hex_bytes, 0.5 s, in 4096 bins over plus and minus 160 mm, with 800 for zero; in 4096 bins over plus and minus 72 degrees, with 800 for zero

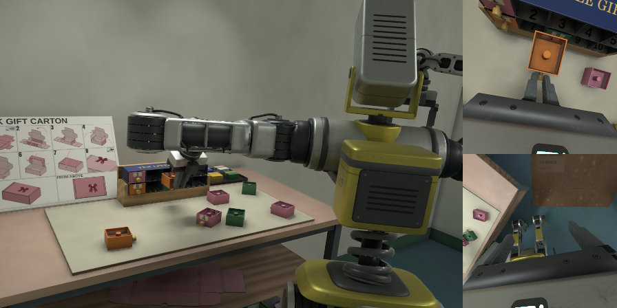R 561 148 1147, 0 100 0, 100 0 -7, 110. L -131 384 1133, -24 91 33, 81 1 58, 12. Base. Camera 490, 2 23 97, 100 -9 0

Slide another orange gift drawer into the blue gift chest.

8008008008008008000008DB8A88477EE7FD818FFF800800800
